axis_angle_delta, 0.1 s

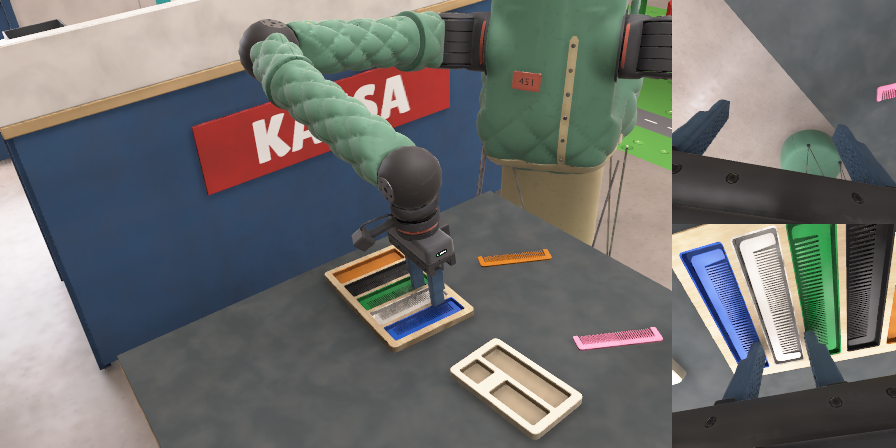R 857 -73 27, -8 7 -99, -62 -78 0, 43. L 809 427 132, 0 0 -100, 0 -100 0, 110. Camera 1636 174 685, -75 -38 -54, -39 92 -10

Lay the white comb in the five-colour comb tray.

right position: 0.0 0.0 0.0
left position: 0.0 0.0 0.0; rotation: 0.56 -0.83 0.07 0.1
